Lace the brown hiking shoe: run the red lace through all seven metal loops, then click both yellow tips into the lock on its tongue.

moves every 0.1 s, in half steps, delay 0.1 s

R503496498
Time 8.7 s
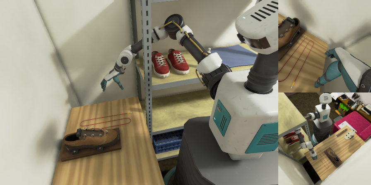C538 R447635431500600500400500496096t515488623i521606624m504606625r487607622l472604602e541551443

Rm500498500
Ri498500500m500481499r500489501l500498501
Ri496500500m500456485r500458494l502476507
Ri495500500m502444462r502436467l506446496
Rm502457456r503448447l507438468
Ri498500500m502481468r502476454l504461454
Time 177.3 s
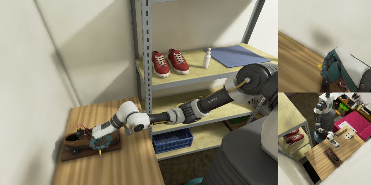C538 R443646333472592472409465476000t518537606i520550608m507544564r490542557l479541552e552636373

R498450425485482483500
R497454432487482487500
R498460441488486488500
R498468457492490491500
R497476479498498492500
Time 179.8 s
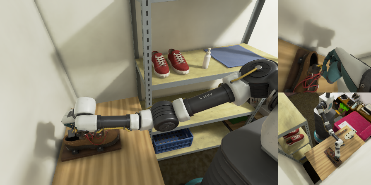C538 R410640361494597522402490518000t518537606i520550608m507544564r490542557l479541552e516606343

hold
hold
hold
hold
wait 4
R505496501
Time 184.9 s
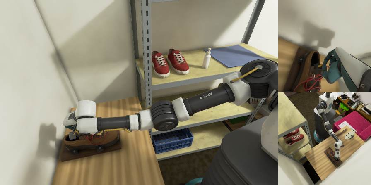C538 R409645362494597522402490518000t518537606i520550607m507544564r490542557l479541552e516606343

Rt500504498i500497498m500500501r500500501l500500501
Rt500501499i499502499m500499504r500500503l500500502
Rt500498500i499508500m499500506r500499503l500499503
Rt500496500i499509500m499500508r500498507l501498506
Rt500495501i499508501
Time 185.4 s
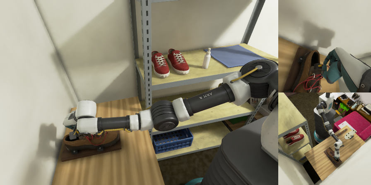C538 R409646362494597522402490518000t518538605i519553607m507544568r490542560l478541554e516606343

Rt500497501m500499504r500499505
Rm500500502l500500502
hold
R503492498
R503486498
R512472493t499488500i498512500
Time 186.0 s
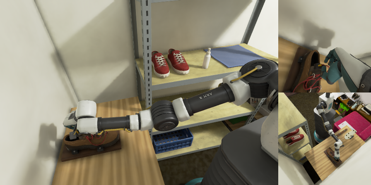C538 R409646362494597522402490518004t518533607i518561608m506544574r490540566l479539560e516606343

R524458486t498484500i498516500
R544448476t497486500
R563440465t499493500
R579436461
R589432455
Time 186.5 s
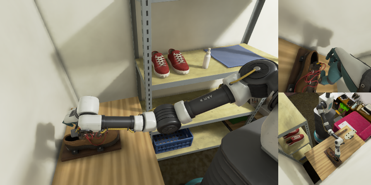C538 R416636358493597522402489518027t515518607i516576608m506544574r490540566l479539560e520613344

R591432454
R588434453
R577442462
R557456471
R536472481
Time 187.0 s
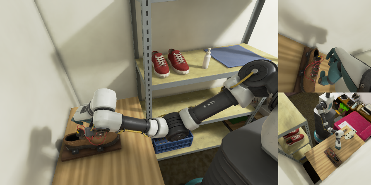C538 R436621347493597522402489518028t516517607i516577608m506544574r490540566l479539560e527623341

hold
R505494497499500498500
R503496501
hold
hold
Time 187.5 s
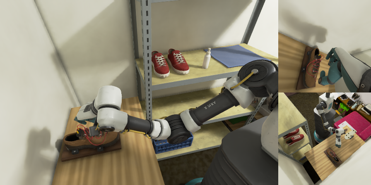C538 R440618345494597522402490518028t516517607i516577608m506544574r490540566l479539560e528623340

hold
hold
hold
hold
hold
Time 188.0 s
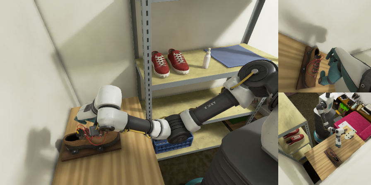C538 R440618345494597522402490518028t516517607i516577608m506544574r490540566l479539560e528623340

hold
hold
hold
hold
hold
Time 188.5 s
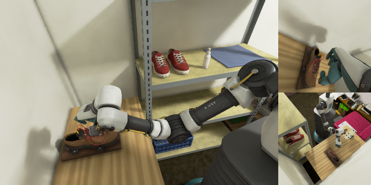C538 R440618345494597522402490518028t516517607i516577608m506544574r490540566l479539560e528623340

done
